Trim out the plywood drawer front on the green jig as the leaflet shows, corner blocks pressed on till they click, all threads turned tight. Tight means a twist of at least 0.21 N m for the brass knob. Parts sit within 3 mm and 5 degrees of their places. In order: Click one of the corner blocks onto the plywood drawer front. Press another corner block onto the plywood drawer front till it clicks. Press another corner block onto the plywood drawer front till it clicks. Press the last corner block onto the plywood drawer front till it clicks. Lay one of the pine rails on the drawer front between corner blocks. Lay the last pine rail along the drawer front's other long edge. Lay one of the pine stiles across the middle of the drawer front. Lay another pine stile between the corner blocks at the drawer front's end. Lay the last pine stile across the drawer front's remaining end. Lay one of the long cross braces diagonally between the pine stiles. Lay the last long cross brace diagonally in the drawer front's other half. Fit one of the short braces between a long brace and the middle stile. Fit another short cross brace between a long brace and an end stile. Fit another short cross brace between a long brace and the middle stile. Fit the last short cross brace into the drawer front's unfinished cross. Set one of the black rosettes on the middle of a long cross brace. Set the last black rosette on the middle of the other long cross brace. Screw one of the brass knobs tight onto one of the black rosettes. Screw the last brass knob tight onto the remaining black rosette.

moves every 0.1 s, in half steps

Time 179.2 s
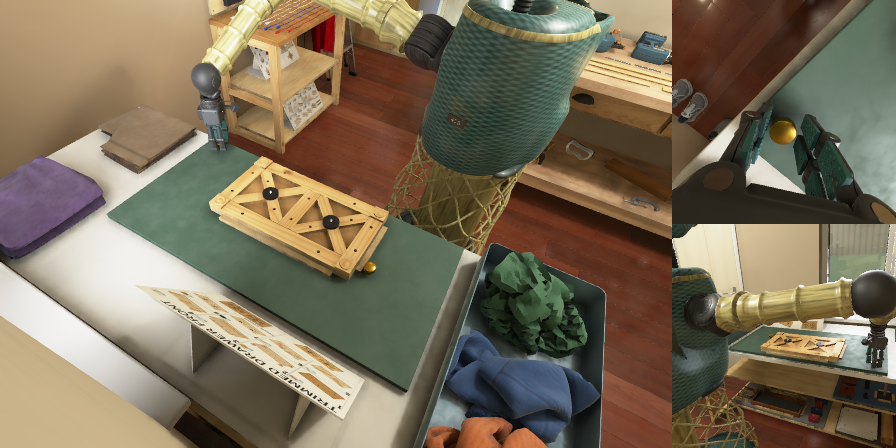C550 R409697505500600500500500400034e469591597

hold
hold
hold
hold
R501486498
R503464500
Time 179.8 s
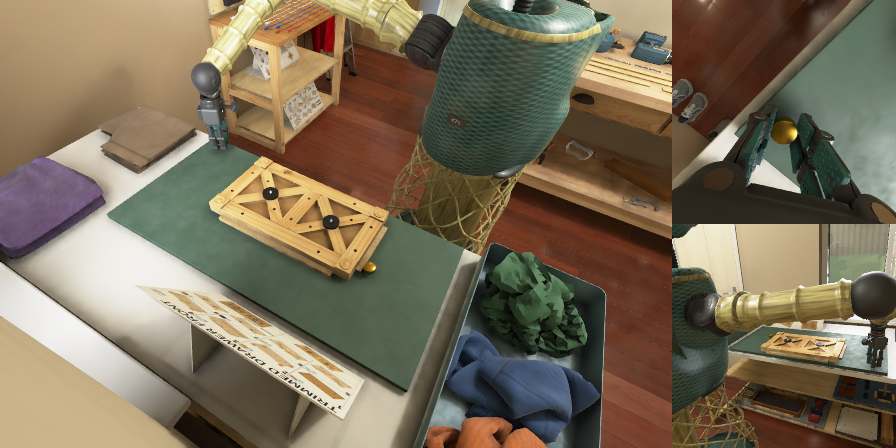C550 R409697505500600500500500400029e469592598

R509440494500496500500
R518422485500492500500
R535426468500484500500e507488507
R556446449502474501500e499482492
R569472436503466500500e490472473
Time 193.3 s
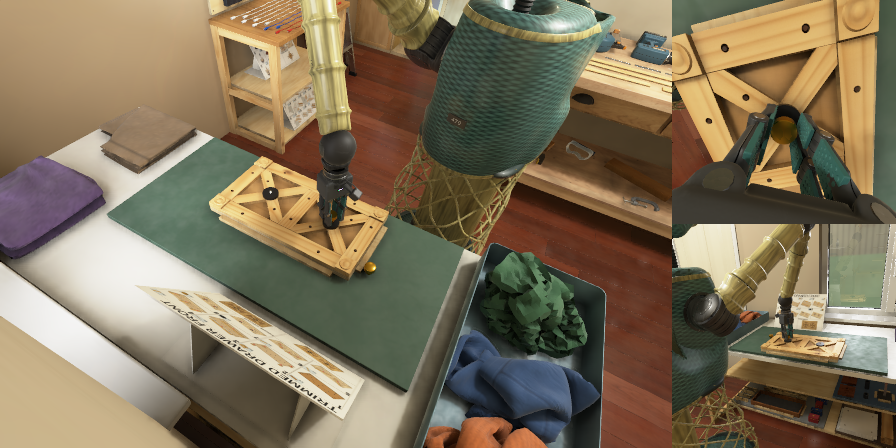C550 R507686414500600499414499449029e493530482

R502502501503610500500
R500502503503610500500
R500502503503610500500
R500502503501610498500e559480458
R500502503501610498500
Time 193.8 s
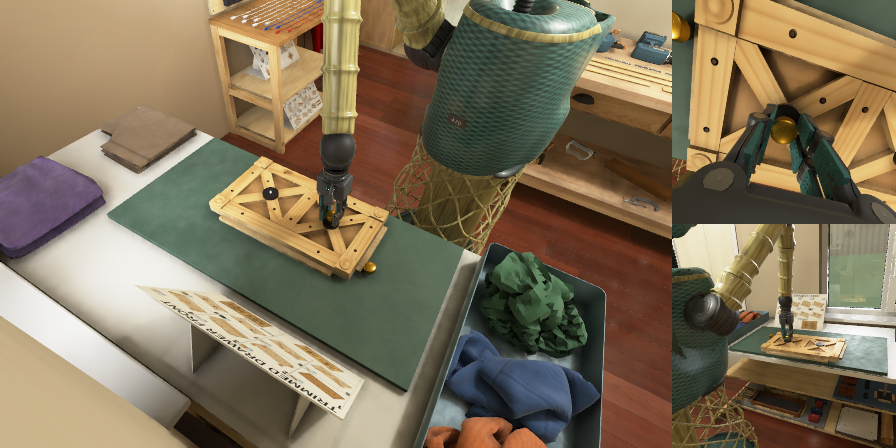C550 R507686414500600499419500558029e511522470

R500504503501608498500
R500504503503610500500
R500504503503610500500e555494463
R500504503502604501500
R500504503502598501500e543498469
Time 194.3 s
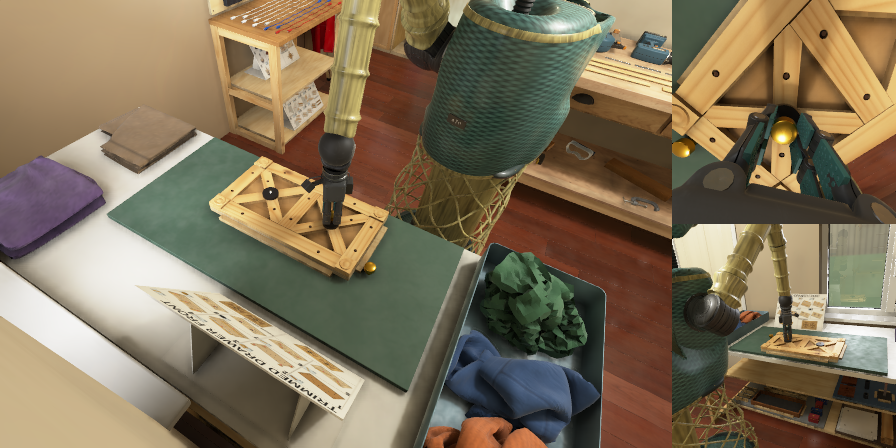C550 R507686414501600499507501600029e526519461

R500504503503600500500
R500504503501604498500
R500504503503584500500
R500504503503540500500
hold
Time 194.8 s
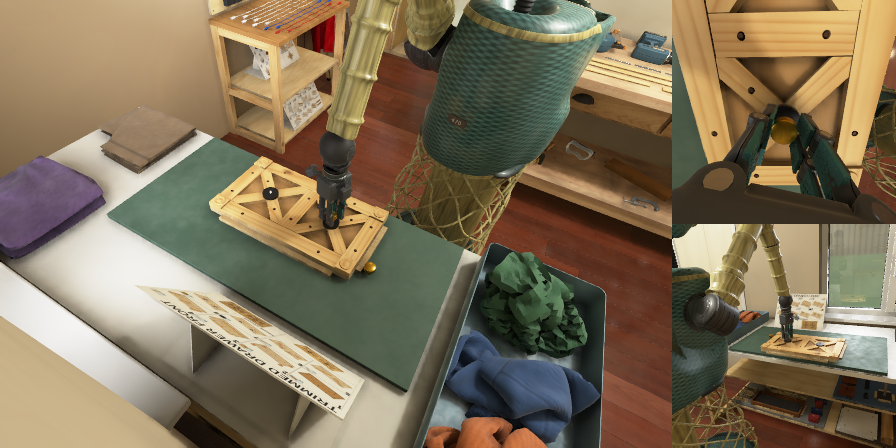C550 R507686414501600499574500567029e535518455

hold
R500504503502500501512
hold
R500502500501498498500
hold
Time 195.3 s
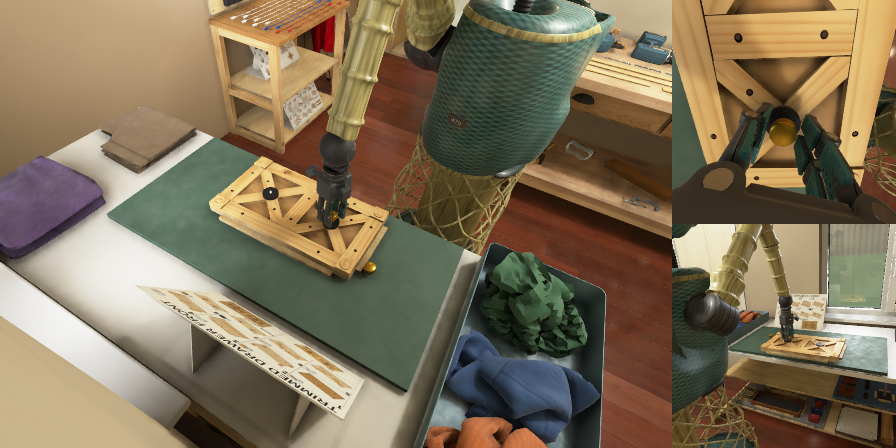C550 R507687414500600499574500567041e535519454

R502500501500492500500
R503500500500454500500
R503500500500412500500
R500500500500392500500e447502534
R499500502500390500500
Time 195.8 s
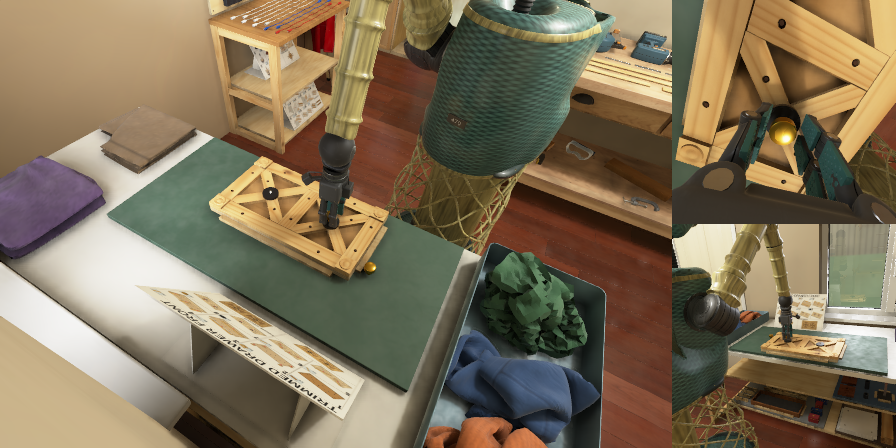C550 R507687414501600500528500596041e528519459

R500498500500390500500
R501498498500390500500
R501500498500390500500e438512539
R500500500500392500500
R500500500500392500500
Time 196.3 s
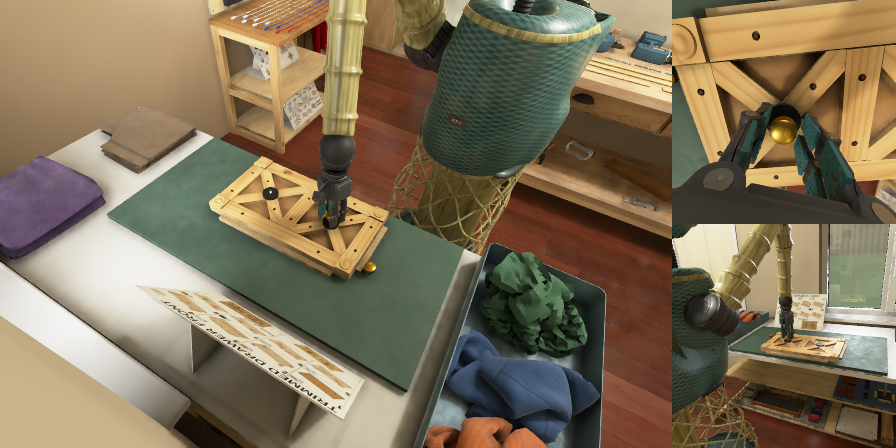C550 R507687414500600501430500572041e512522469

R501500498500392500500e433524543
R501500498500392500500
R500500500498392499500
R500500500498390499500e431536549
R502500501499390502500e432540548
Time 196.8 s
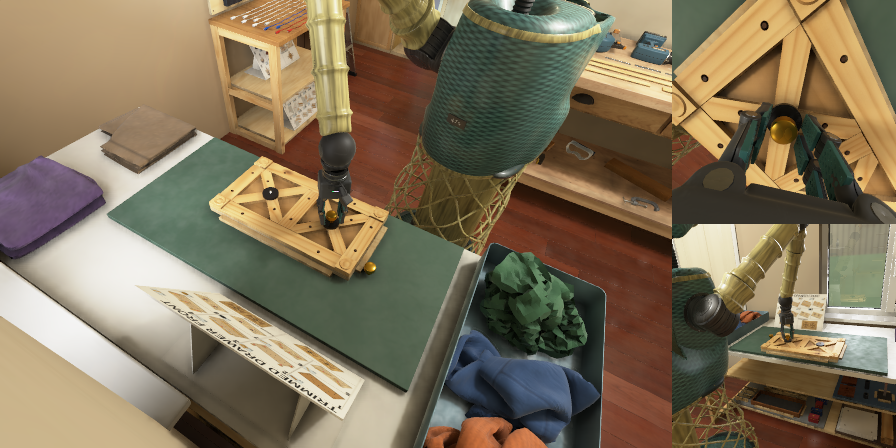C550 R507687414500600500403500476041e494530481

R502500501499390502500
R500500500500390500500
R500500500500390500500
R501500498500392500500e453544535
R501498498500394500500
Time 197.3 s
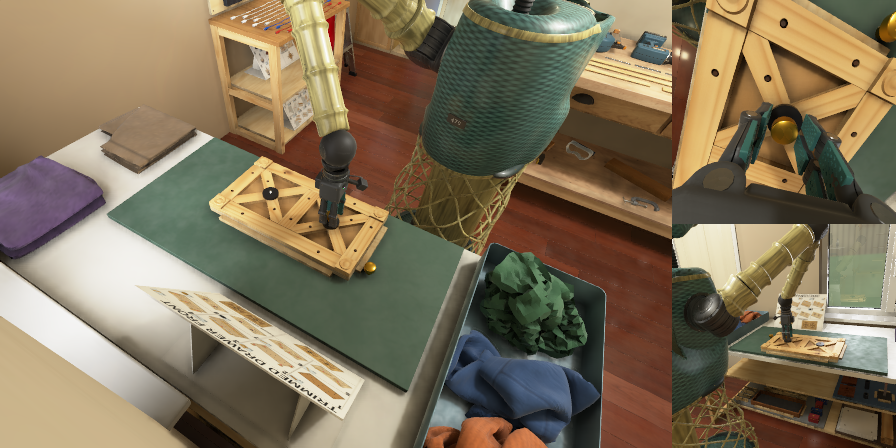C550 R507687414500600500462500407041e479541492

R500500500500394500500
R503500500500394500500e466538525
R503500500500394500500
R500500500498396499500
R500500500498396499500e475532522
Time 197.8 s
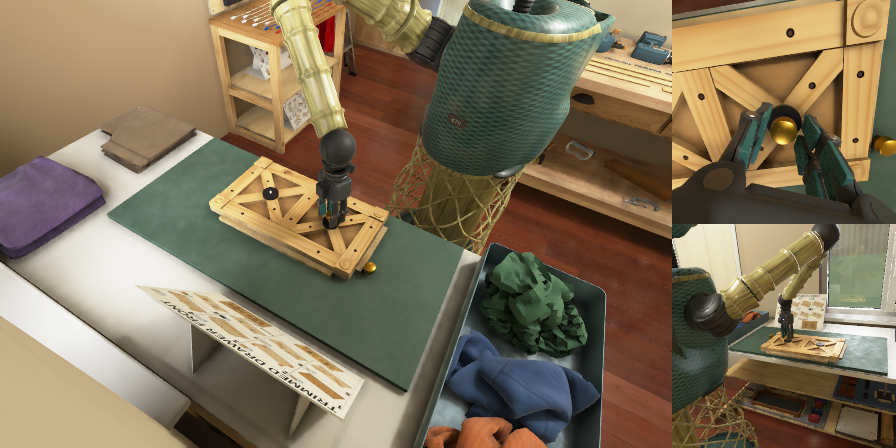C550 R507687414500600499566499424041e471551498

R500500500499398502500e476532520
R501500498499398502500e471544524
R501500498500400500500e467556526
R500500500500400500500e471550524
R500500500500416500500
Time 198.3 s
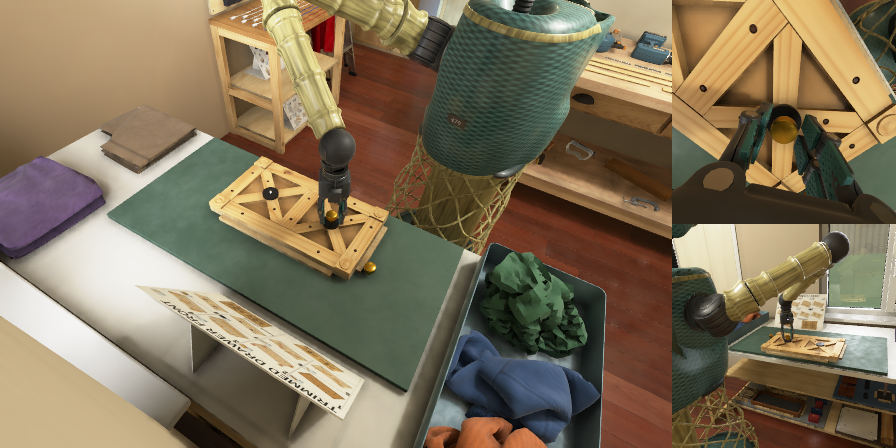C550 R507686414500600499599500511041e463563505

R502500501500456500500
R503500500500488500500
hold
hold
hold
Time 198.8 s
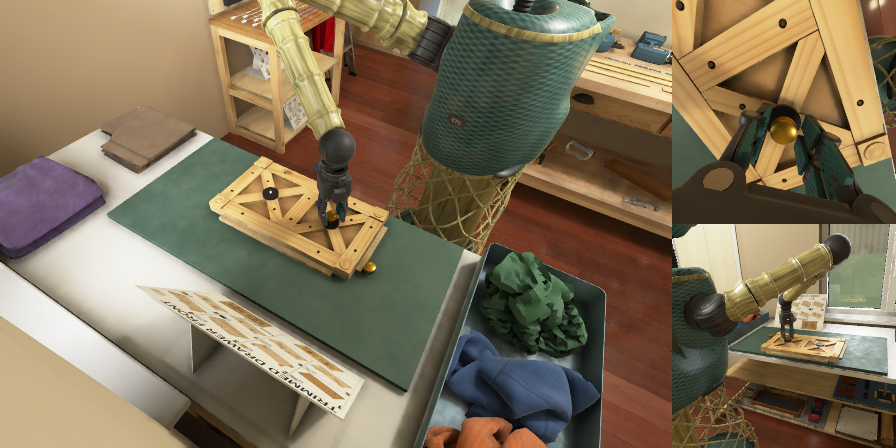C550 R507687414501600500595500530041e462564505

R500498500500500500460
hold
R500500500
hold
R501500498500502500500
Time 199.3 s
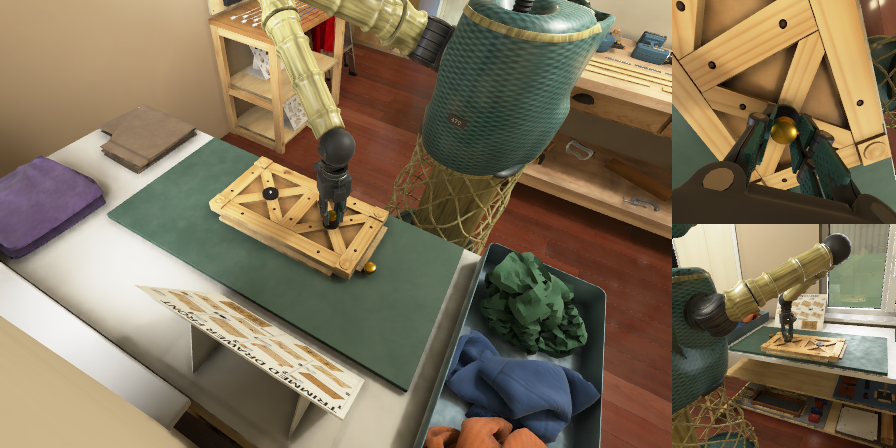C550 R507686414501600500595499530029e462564505

R501500498500534500500e501498498
R501500498500574500500
R501500498500596500500e522464483
R501502498500600500500
R500502500500602500500e519470484
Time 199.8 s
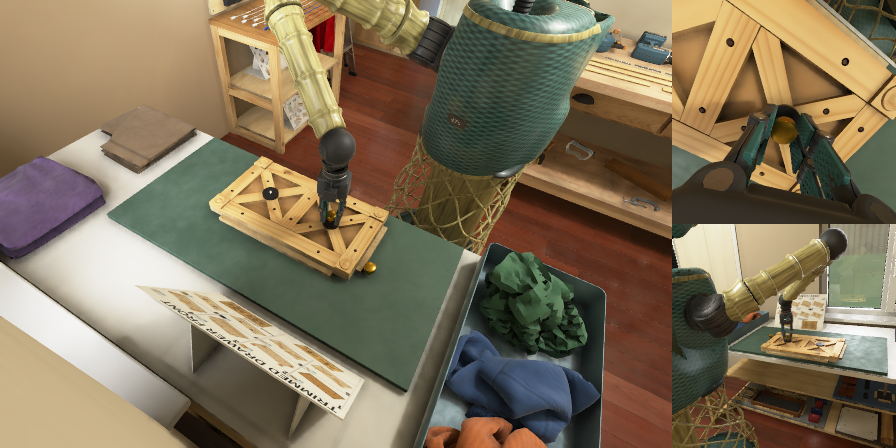C550 R507686414500600499594499466029e466558502

R500502500500602500500
R500502500501604498500e519474484
R500502500501606498500e518476485
R500502500500606500500
R500502500500604500500e524470480
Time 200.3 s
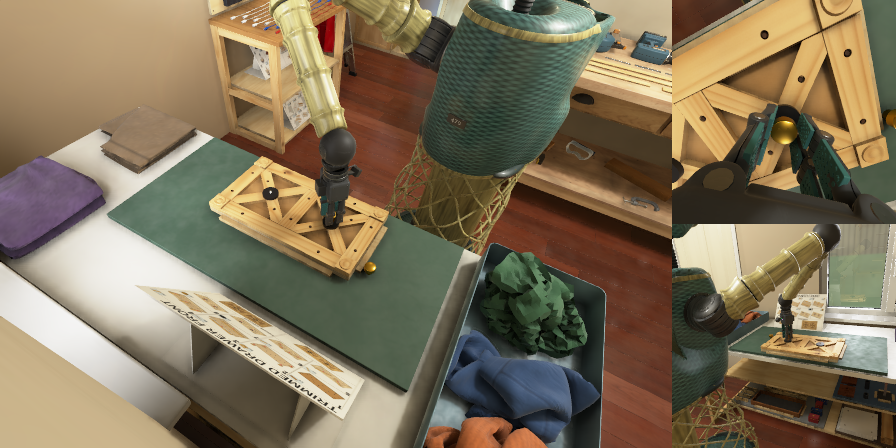C550 R507686414500600499524499403029e471550498

R500502500500606500500
R500502500501606498500e529468476
R500502500501606498500e531468473
R502502501503606500500e535464471
R502502501503608500500
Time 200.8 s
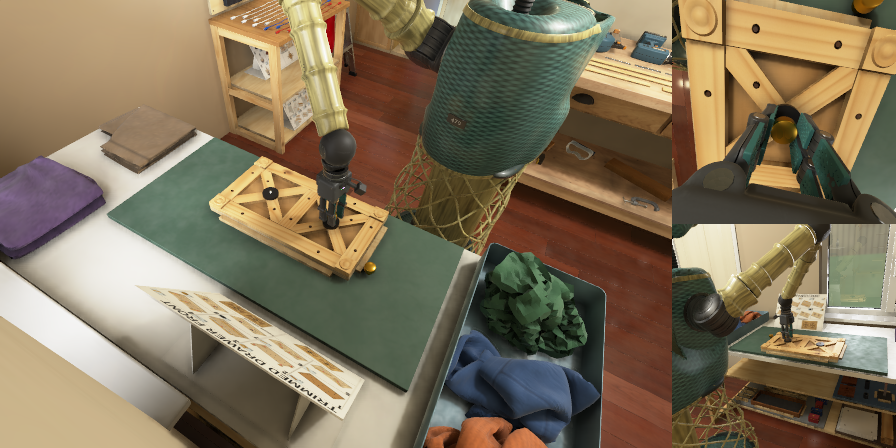C550 R507686414500600499431499428029e480541492

R502502501503610500500e546462462
R502502501503610500500
R502504501501610498500e553462459
R502504501501610498500
R502504501503610500500e561466455
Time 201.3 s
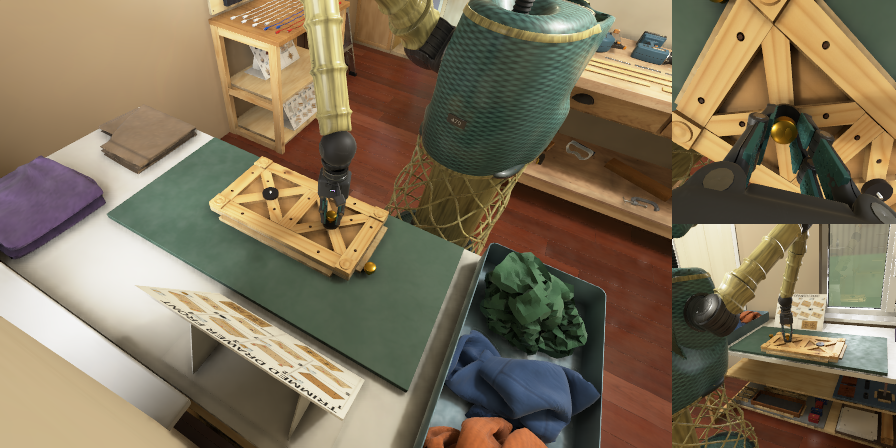C550 R507686414500600499403500523029e495529481

R502504501503610500500
R500504503501610498500
R500504503501610498500
R500504503503610500500e565480453
R500504503503610500500
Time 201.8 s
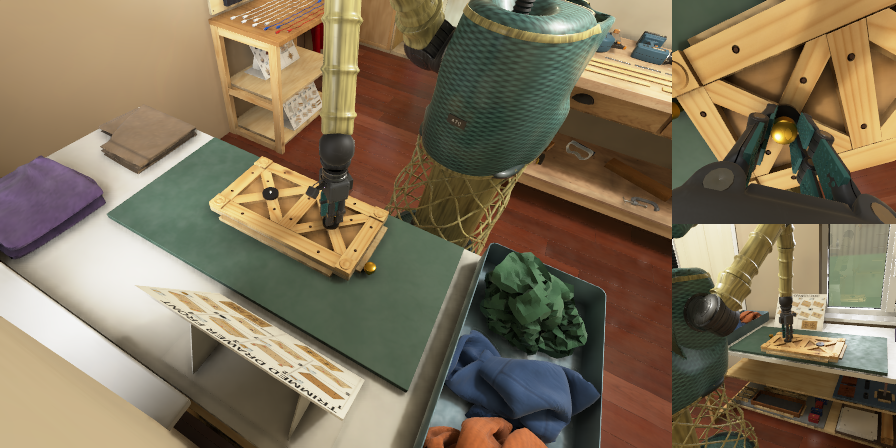C550 R507686414501600499471501596029e512522469

R500504503503610500500e564488454
R502504501503610500500e561492455
R500504503504610501500
R500504503504604501500e555498460
R500504503503564500500
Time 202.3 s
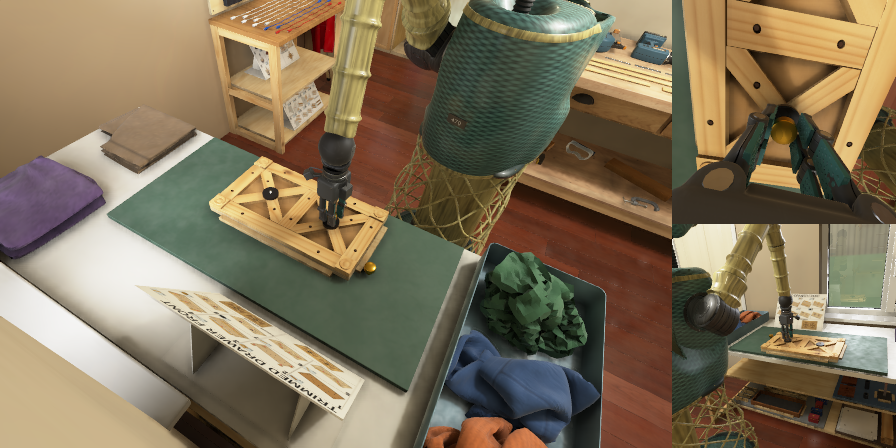C550 R507686414500600499567501574029e527519459

hold
R500504503503502500500
hold
hold
R500504503501498498512
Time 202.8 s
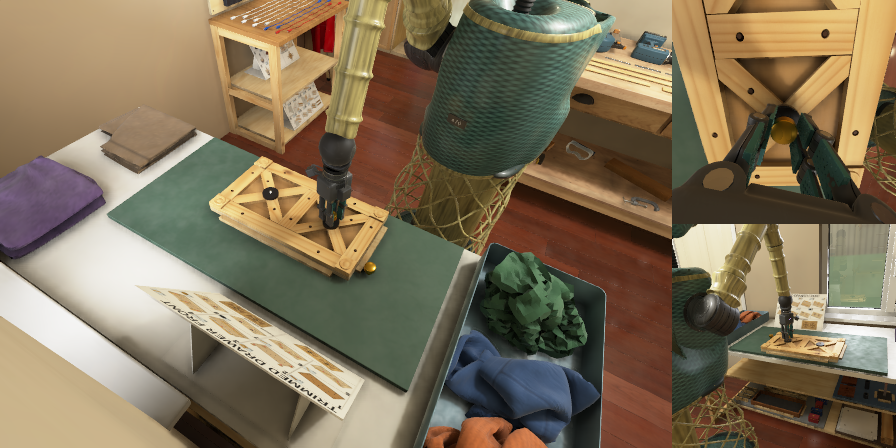C550 R507686414500600499574501567029e529519458

hold
hold
hold
R504500498502492501500
R501500498502454501500
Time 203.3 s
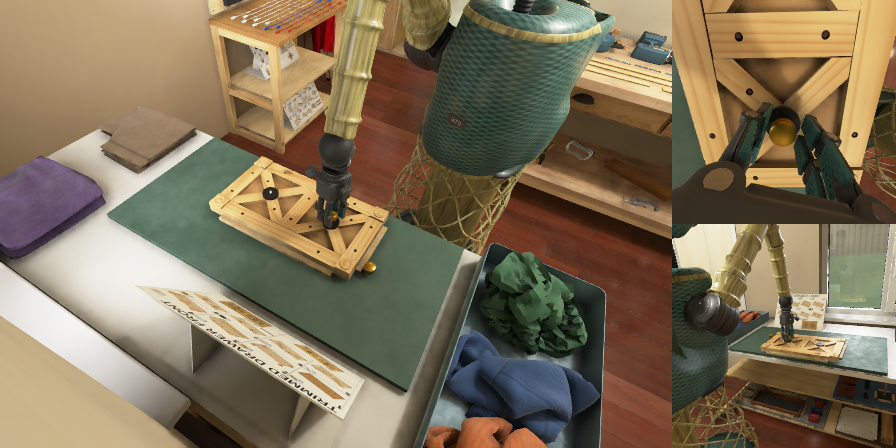C550 R507687414501600500572500569041e528519458

R500500500500412500500
R500500500498392499500
R500500500500390500500e441510539
R501498498500390500500
R501498498500392500500
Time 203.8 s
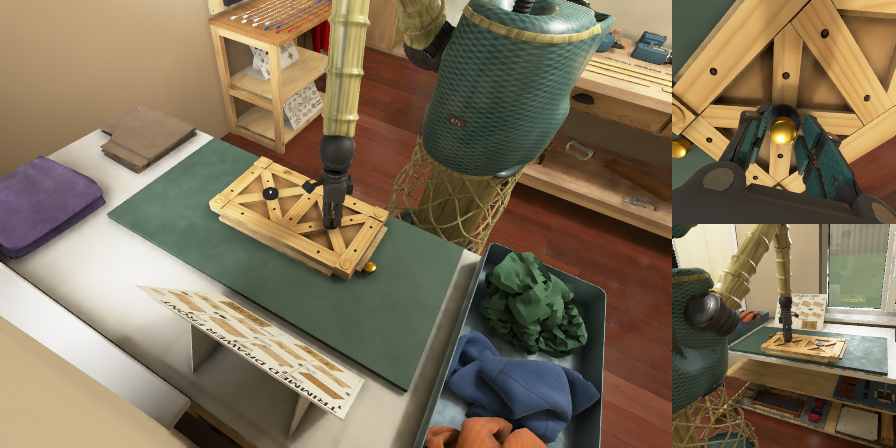C550 R507687414501600500486500599041e514521467

R500500500500392500500
R500500500500392500500e432524545
R500500500500390500500
R500500500500390500500e429534548
R501500498498392499500
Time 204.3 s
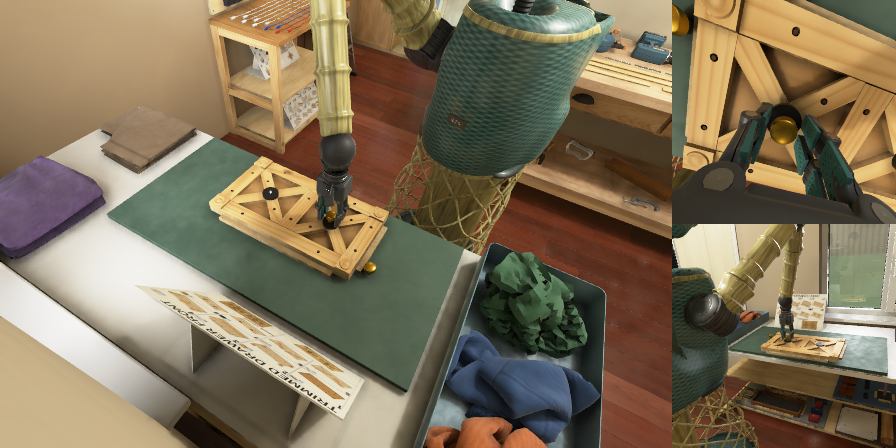C550 R507687414500600501407500537041e496529479

R503500500498392499500
R500500500499390502500e441542542
R500500500499390502500
R500500500500390500500
R502500501500392500500e454542534
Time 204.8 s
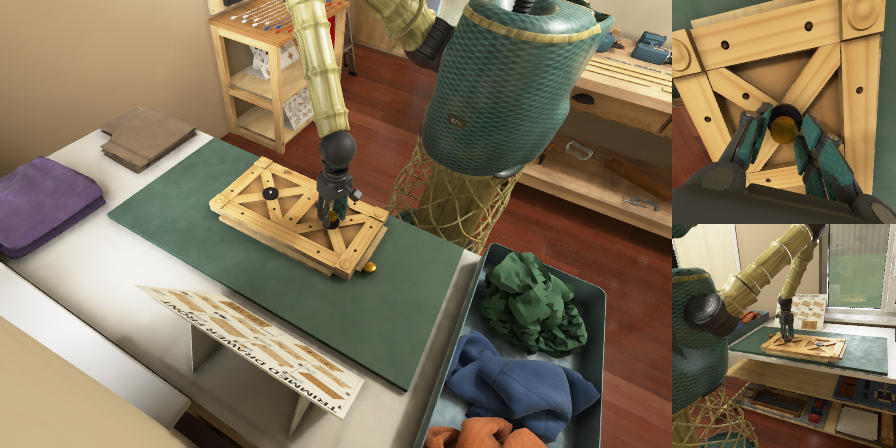C550 R507687414500600500421500439041e481540490

R503500500500394500500
R501500498500394500500e464538526
R501500498500396500500
R500500500500396500500e471534524
R500500500500396500500
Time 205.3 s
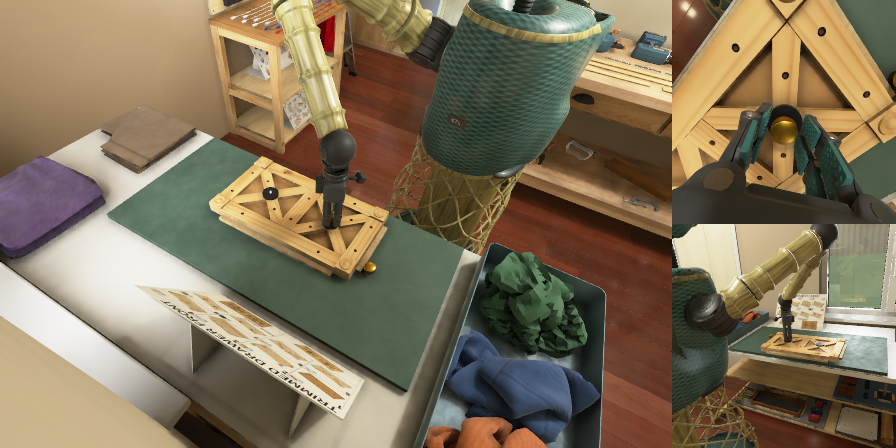C550 R507687414500600500509500400041e472550497

R500500500498394499500e475532522
R501500498497396500500e478532521
R503500500499398502500e474540523
R502498501500400500500e474542523
R500500500500402500500e478536517
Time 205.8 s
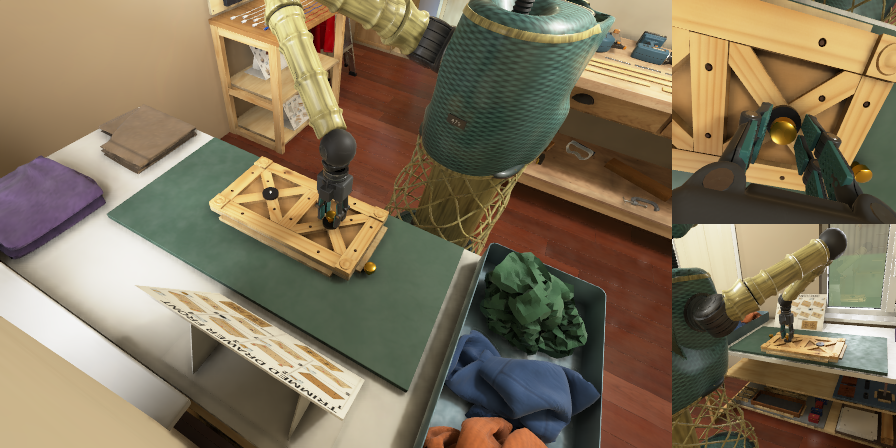C550 R507687414500600499588499452041e465560503

R500500500500400500500
R501500498500400500500e481536516
R500500500499410502500e482538515
R500502500500446500500
R501500498500484500500
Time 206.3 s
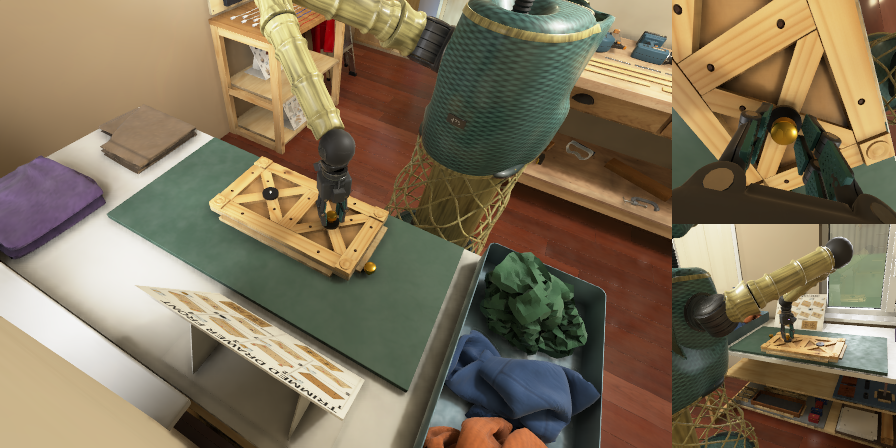C550 R506687414501600500596500530041e461567506

hold
hold
R500500503500500500460
hold
R501498498
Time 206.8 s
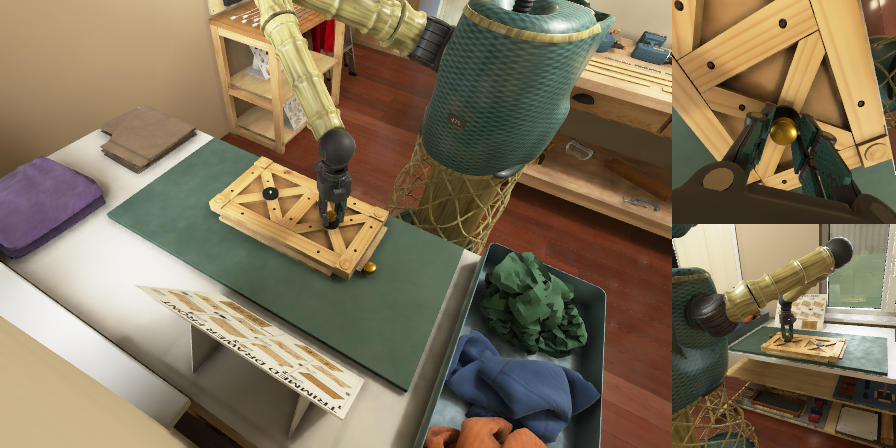C550 R507687414500600500595500530033e461567506

hold
R501498498500510500500
R501498498500546500500e503494500
R501498498500582500500
R501500498500598500500e525452478
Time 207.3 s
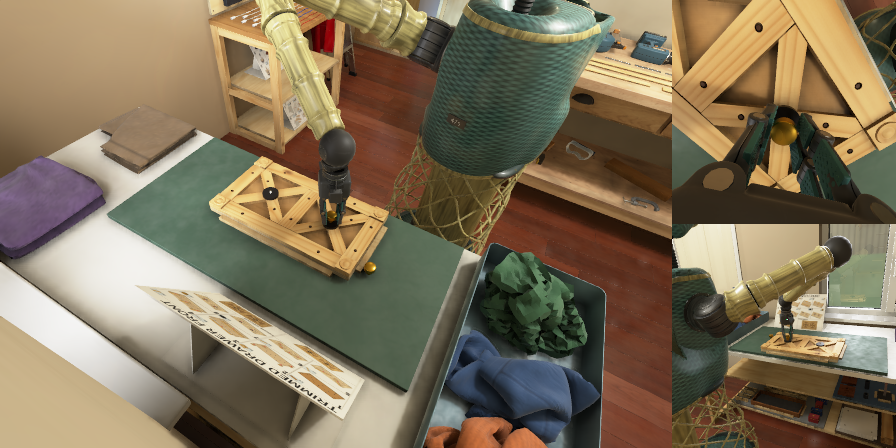C550 R507687414500600500600500498029e462565505

R501500498500602500500e550412457
R501500498500602500500e552418458
R501500498500604500500
R500500500500604500500
R500500500500606500500e529466476
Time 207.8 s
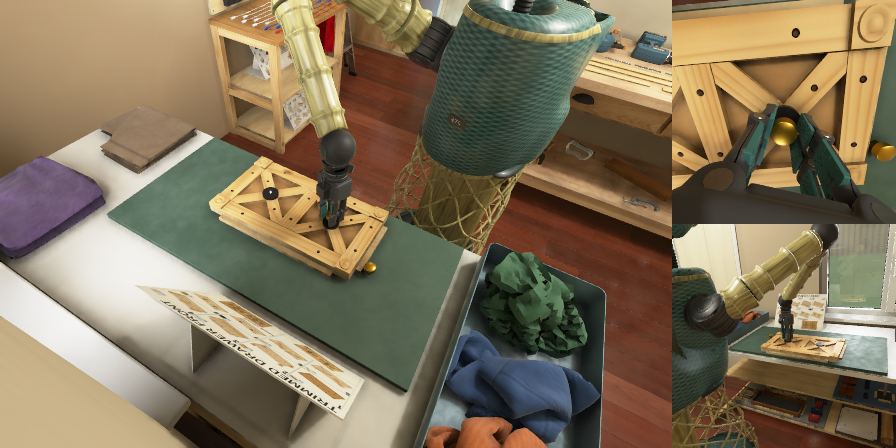C550 R507687414500600499554499416029e473548496

R500500500501604498500
R500500500501604498500
R500500500502606501500e539462469
R500500500502608501500
R500500500503610500500
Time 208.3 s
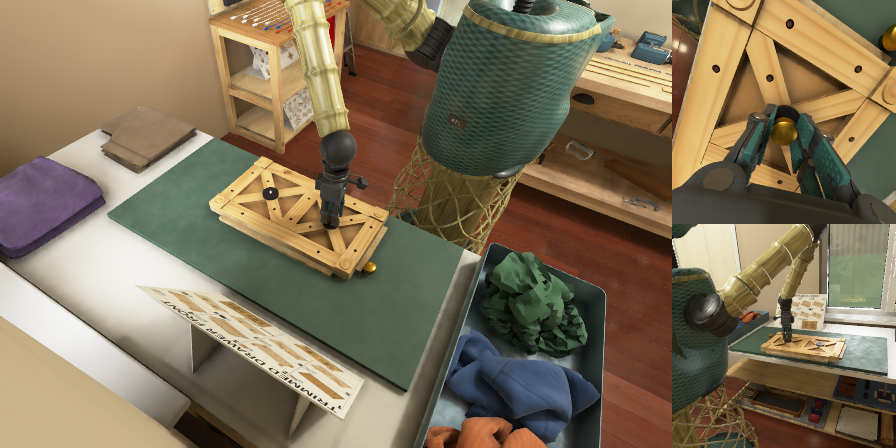C550 R507687414500600499459499409029e482539489

R499500502503612500500
R499502502503610500500e558460455
R500502503503610500500
R500502503503610500500e562466453
R500502503503612500500
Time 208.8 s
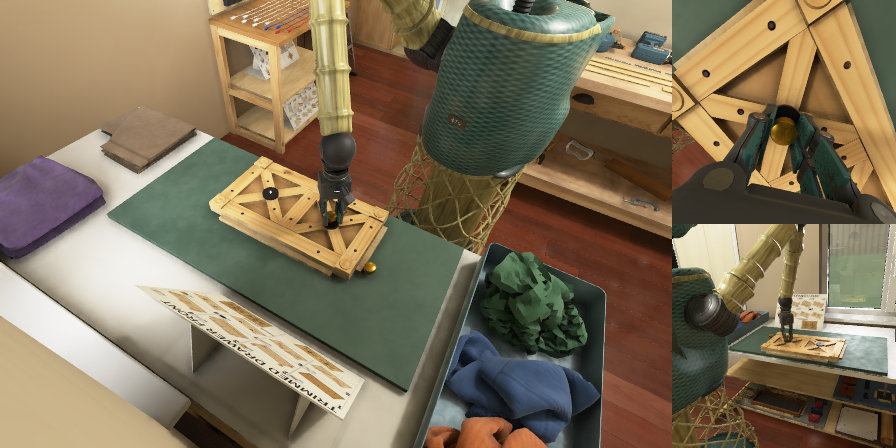C550 R507687414500600499400500490029e499527477

R500502503503610500500
R500502503503610500500
R500502503503610500500
R500502503503610500500e558486460
R500502503503608500500
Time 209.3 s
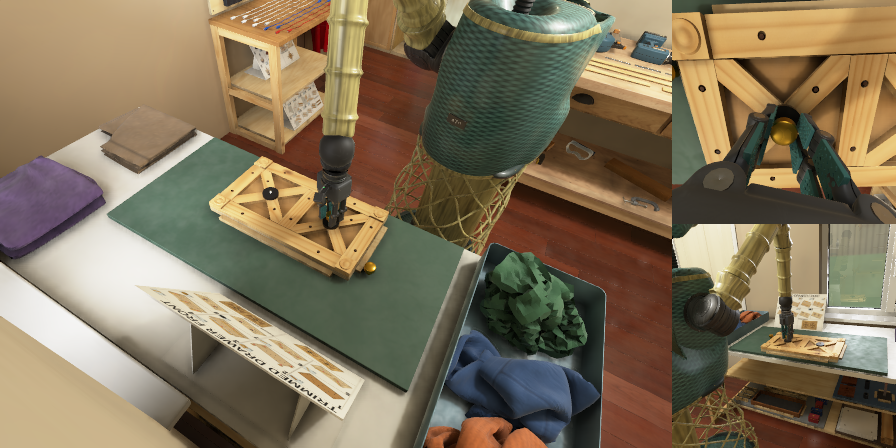C550 R507687414501600500442501581029e516521466

R500502503500610500500
R500502503502608501500
R500502503502602501500e543496469
R500502503503598500500
R500502503501602498500
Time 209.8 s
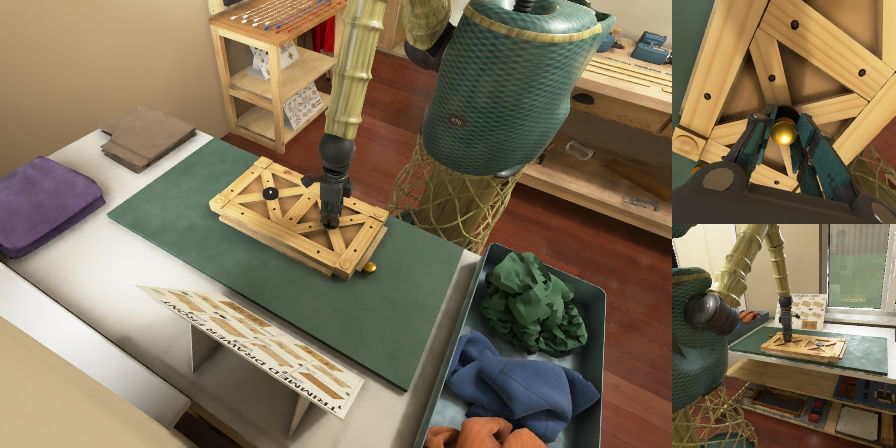C550 R507687414501600499536501593029e529519458

R502502501503598500500
R502502501503558500500
R502502501503520500500
hold
hold
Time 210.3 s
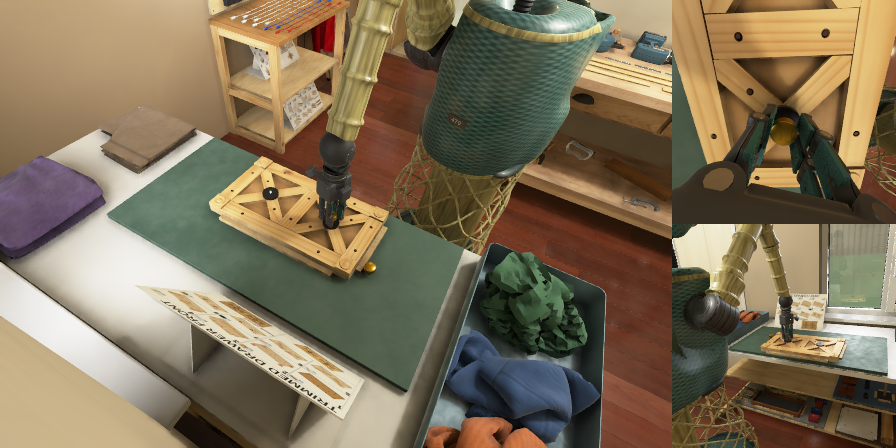C550 R507687414500600499574500567029e536519453

R502502501501498498511
hold
R500502500
hold
R502500501502490501500
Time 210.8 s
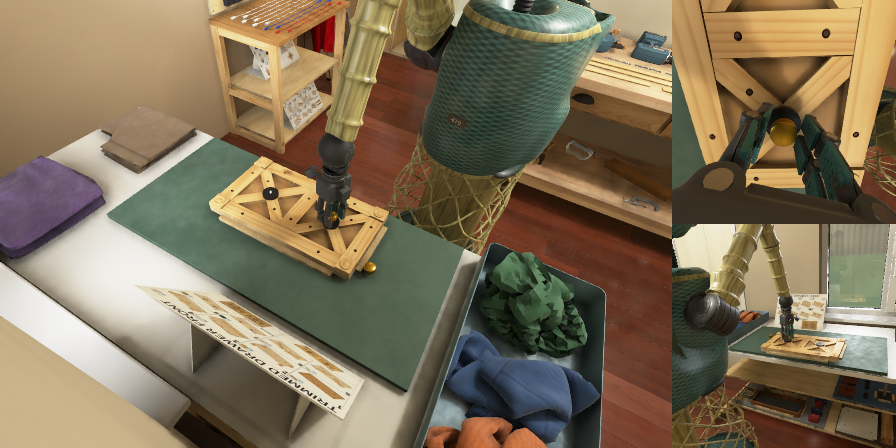C550 R507687414501600499574500567040e535519453

R502500501500448500500
R500500500500408500500
R498500499500392500500e447502534
R500500500500390500500
R501498498500390500500
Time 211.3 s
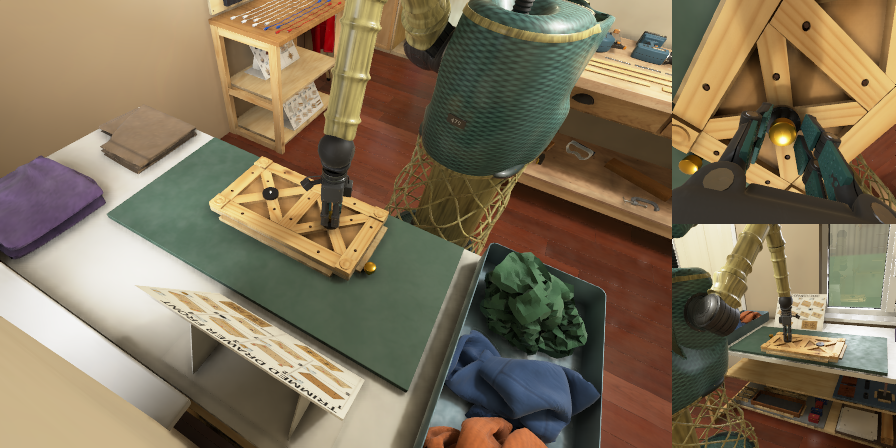C550 R507687414501600500505500600040e525520460

R501498498499390502500
R501500498498392499500e438512539
R502500501500392500500
R499500502500392500500e435518544
R503498500500390500500
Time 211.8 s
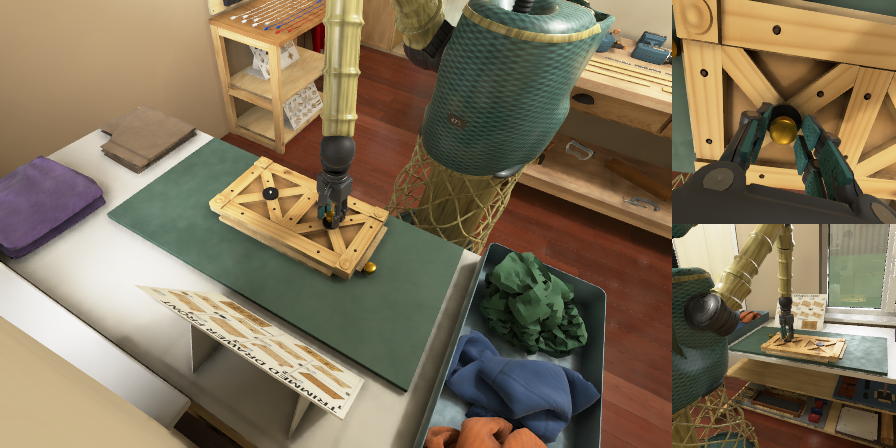C550 R507687414500600500416500554040e509523470

R501500498500390500500
R500500500500392500500e431534547
R500500500500392500500
R500500500500390500500
R500500500500390500500e436542546
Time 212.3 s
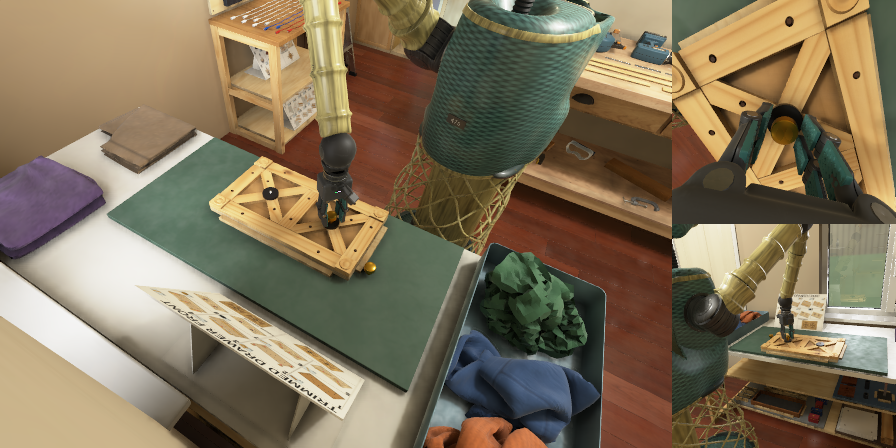C550 R507687414500600500411500454040e491532482

R501500498498390499500
R500500500498392499500
R502500501499392502500e454540534
R503498500499394502500
R501500498500394500500
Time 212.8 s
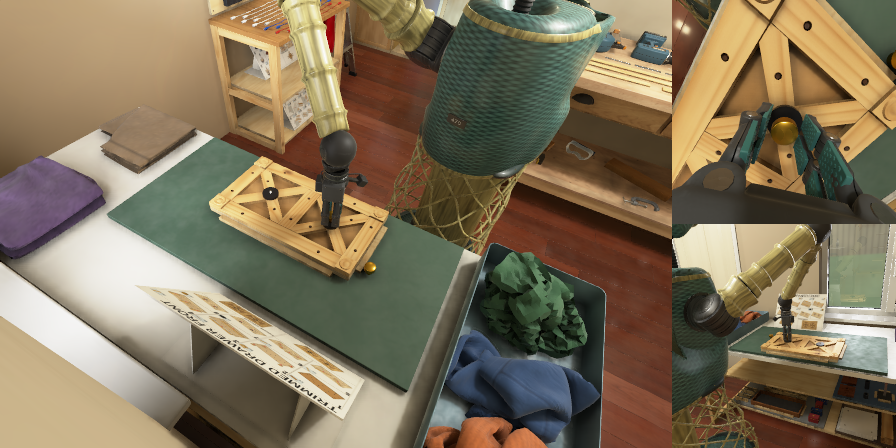C550 R507687414500600499494499400040e477543493

R500500500500396500500e466538527
R502500501500396500500
R500500500500394500500e472534522
R501500498500396500500
R501500498500396500500e476532520
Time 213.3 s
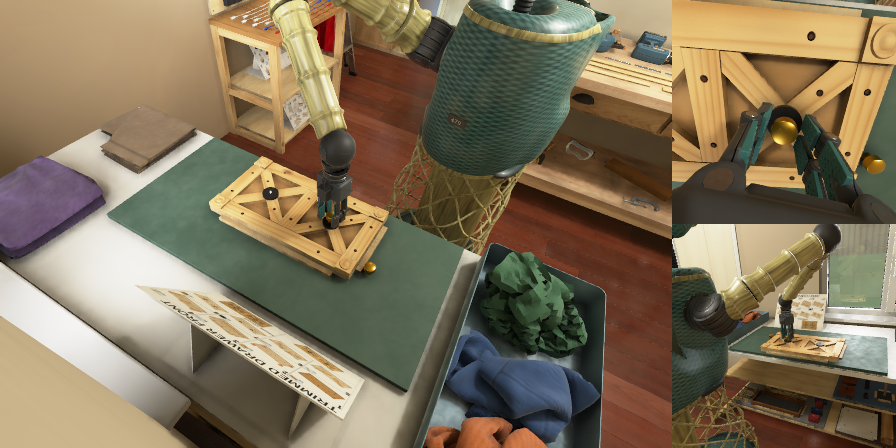C550 R507687414500600500580500440040e470553499

R503500500500398500500e469546527
R500500500500400500500e454578538
R500500500498400499500e454584541
R499502502498420499500e474552526
R500500500499460502500
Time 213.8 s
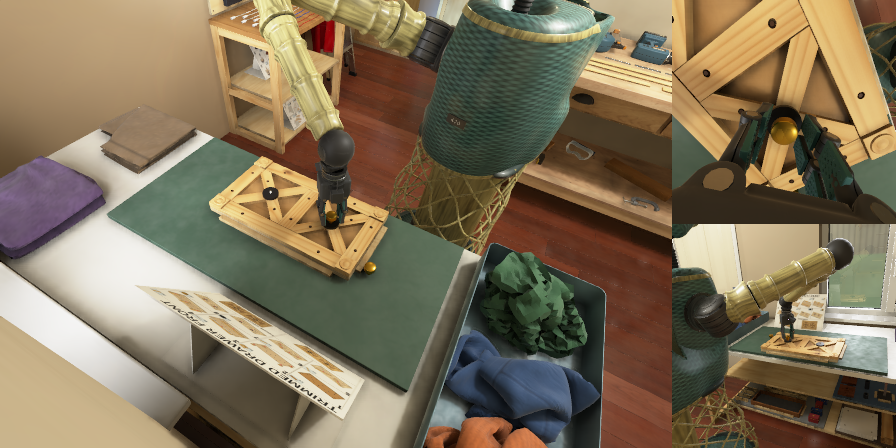C550 R507687414501600499597499526040e460569507

hold
hold
hold
hold
R503500500500500500460
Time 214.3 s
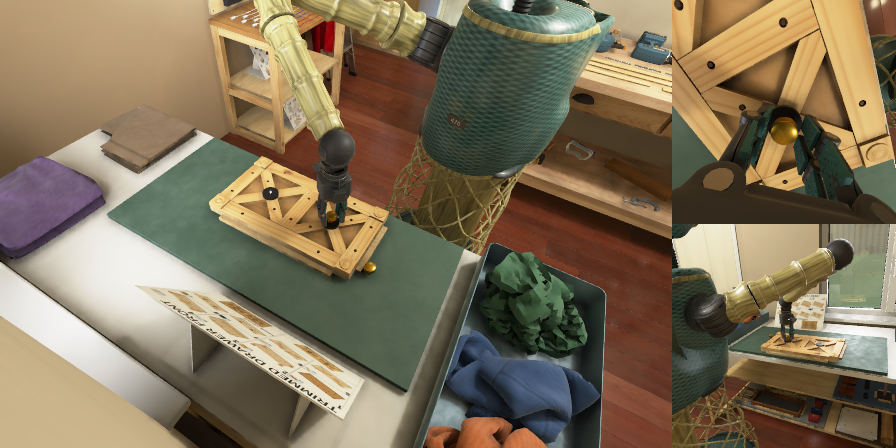C550 R507687414500600499595500530040e460569507

hold
R500500500
hold
R500500500500504500500
R500500500501538498500e501498498
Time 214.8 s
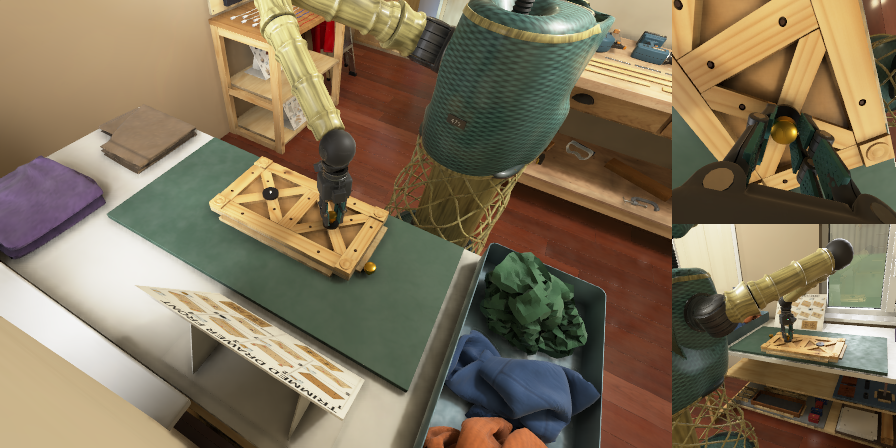C550 R507687414500600499596500529029e460569507

R500500500501580498500e503490495
R500500500501600498500e506486495
R502500501501602498500
R502500501501604498500e507484493
R502500501501604498500
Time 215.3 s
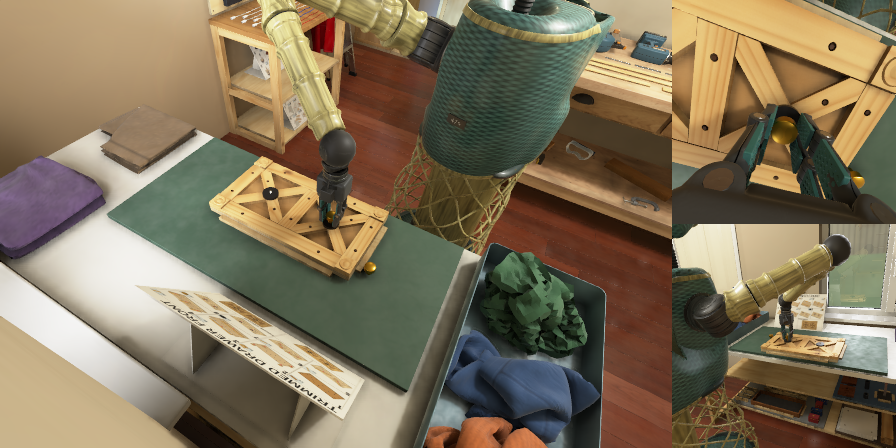C550 R507687414500600499583500445029e462564505

R502500501500602500500e519466484
R502500501500604500500e531448473
R502500501500604500500
R502500501501602498500
R502500501501604498500e523470482
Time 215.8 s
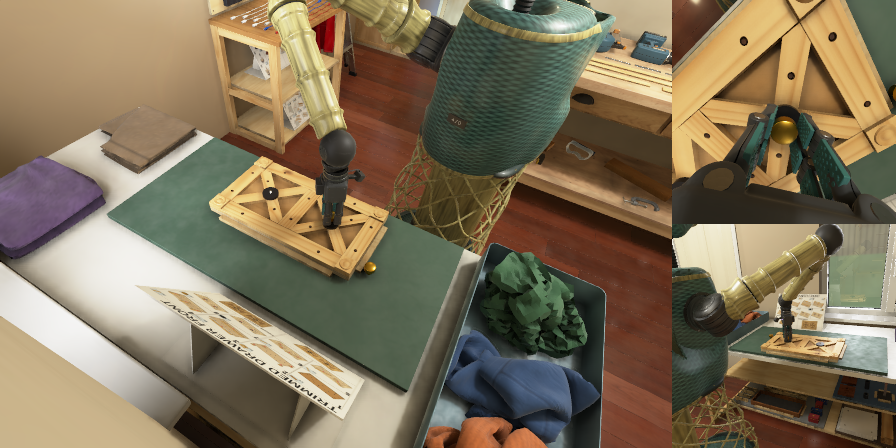C550 R507687414500600499501499400029e469553499

R502500501500604500500
R500500500502606501500e525470478
R500500500503608500500
R500502500501610498500e529468476
R502502501500610500500
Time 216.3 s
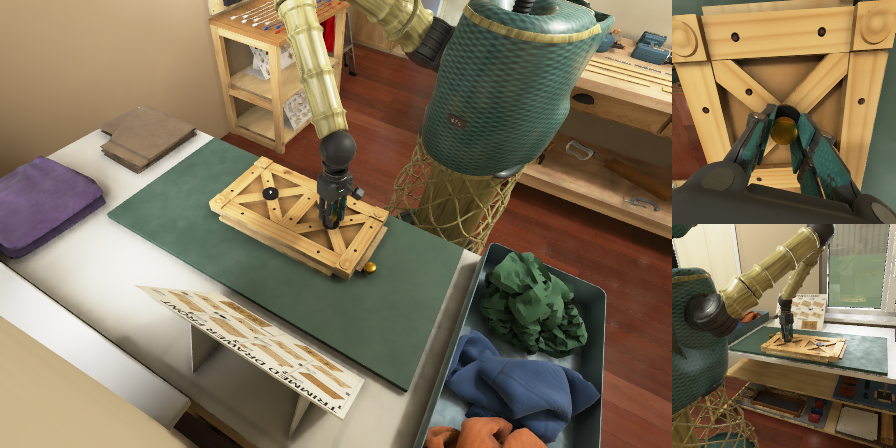C550 R507687414500600499417499444030e476545494

R502502501501594498500e530470475
R500502500500552500500
hold
hold
R500500500500502500510
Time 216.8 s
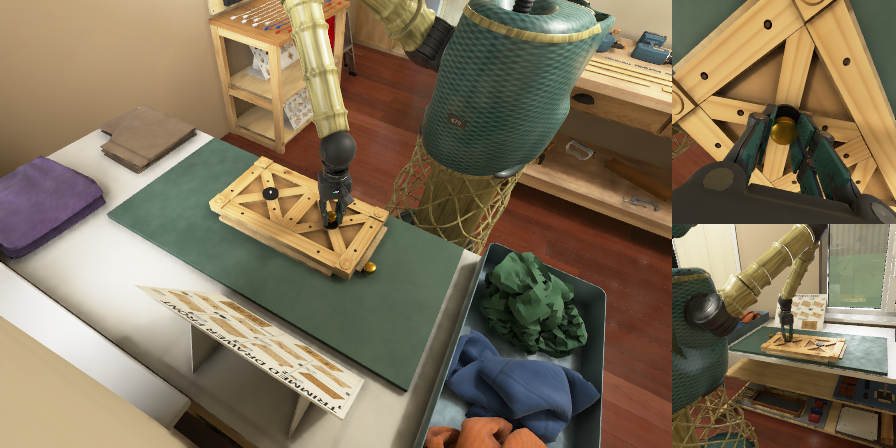C550 R507687414500600500401500484029e480540490

hold
hold
hold
hold
R503482500
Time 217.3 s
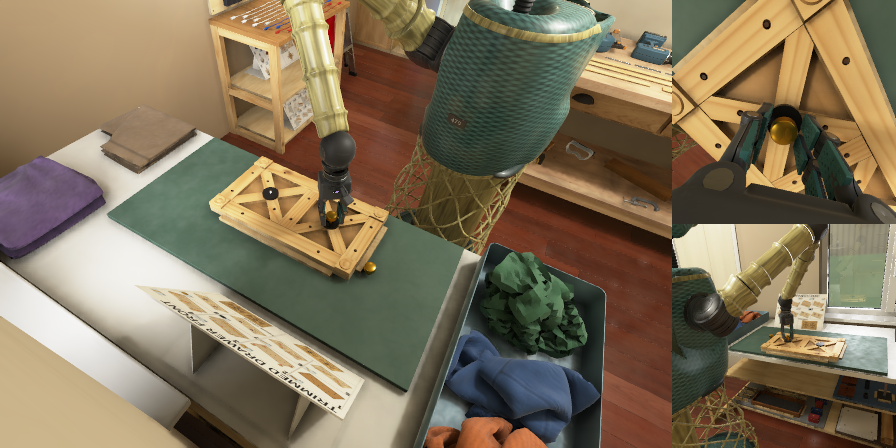C550 R507687414500600500401500484039e480540490

R504462498500498500500
R513454485500488500500e503488517
R523458467500476500500e503498500
R531472456502470501500e505506479
R536486449502468501500
